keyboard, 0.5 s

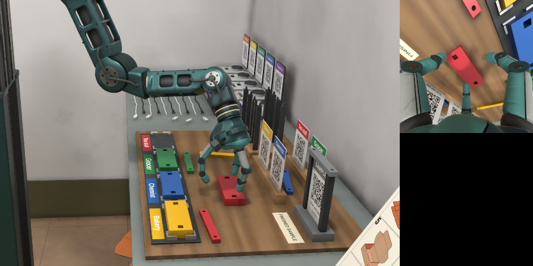R 96 563 1143, 0 100 -1, -57 0 82, 86, tips 0 -52 152, 44 25 152, -45 26 152. Base. Camera 633, 2 36 93, 100 -5 0

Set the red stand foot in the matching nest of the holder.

> d22 f18 w28 q1
